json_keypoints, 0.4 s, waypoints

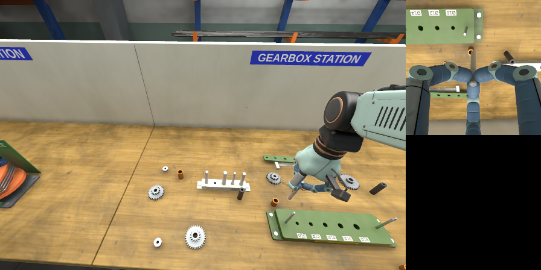R 319 -50 230, 0 1 -100, 50 86 1, 5, tips 0 -11 132, 9 5 131, -9 5 132. Base. Camera 58 215 646, 75 4 -66, 6 -100 0
{"arm": {"points": [319.6, -51.1, 350.4, 313.2, -60.7, 230.3, 325.5, -39.5, 230.5], "thumb": [0.0, -10.5, 131.7], "index": [8.9, 4.8, 131.4], "middle": [-8.9, 5.0, 131.7]}, "base": [0.0, 0.0, 0.000]}

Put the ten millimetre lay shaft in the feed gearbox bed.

{"arm": {"points": [292.4, -104.6, 288.9, 287.0, -113.4, 168.9, 297.0, -96.0, 168.8], "thumb": [0.0, -6.0, 129.0], "index": [1.8, 0.9, 126.4], "middle": [-1.7, 1.0, 126.3]}, "base": [-0.2, -0.1, 0.000]}
